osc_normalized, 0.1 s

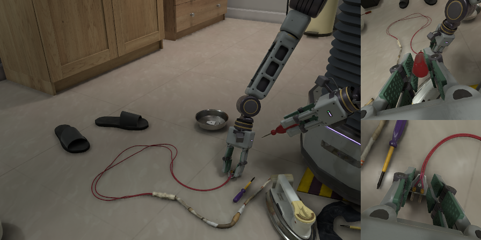R 483 -252 27, 38 21 -90, 47 -88 -1, 35. L 437 -64 290, 39 -66 -64, -86 -50 0, 23. Camera 1084 489 756, -41 -77 -49, -88 48 -2

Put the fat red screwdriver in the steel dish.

[0.011, 0.001, 0.000, 0.000, 0.000, 0.000, 0.48, 0.002, 0.000, 0.000, 0.000, 0.000, 0.000, 1.00]
